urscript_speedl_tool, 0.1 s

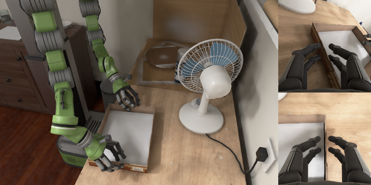R -94 697 409, 65 75 -10, -15 0 -99, 19, tips 18 -17 147, 18 18 147, -18 18 147, -18 -18 147. L -47 700 716, 52 56 -64, -53 -37 -76, 20, tips 18 18 147, 18 -18 147, -18 -18 147, -18 16 147. Camera 746, -1 65 76, 100 2 0

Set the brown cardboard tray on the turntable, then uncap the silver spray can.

speedl(in_tool([-0.015, 0.002, 0.017, 0.00, 0.00, 0.00]), a=5) # right
rq_move(235) # right
set_thumb([0.000, 0.016, 0.000]) # right
set_index([0.000, -0.020, 0.000]) # right
set_middle([0.000, -0.020, 0.000]) # right
set_ring([0.000, 0.020, 0.000]) # right
speedl(in_tool([-0.017, -0.006, 0.011, 0.00, 0.00, 0.00]), a=5) # left
rq_move(232) # left
set_thumb([0.000, -0.016, 0.000]) # left
set_index([0.000, 0.014, 0.000]) # left
set_middle([0.000, 0.014, 0.000]) # left
set_ring([0.000, -0.017, 0.000]) # left
